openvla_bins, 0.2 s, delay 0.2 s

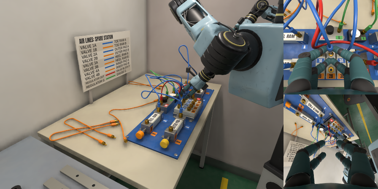R 493 -285 956, -61 78 13, 30 38 -88, 26, tips 18 -21 131, 19 21 131, -19 21 131, -19 -21 131. L 228 -1 930, -52 60 61, 51 -35 78, 8, tips 19 10 129, 19 -14 130, -19 -4 130, -19 6 130. Base. Camera 495, -2 -92 -40

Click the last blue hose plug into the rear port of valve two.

128 128 128 128 128 128 60 128 128 128 128 128 128 128 128 128 128 128 128 128 127 128 128 128 128 0 128 128 128 128 128 129 128 127 129 128 129 129 128 128 128
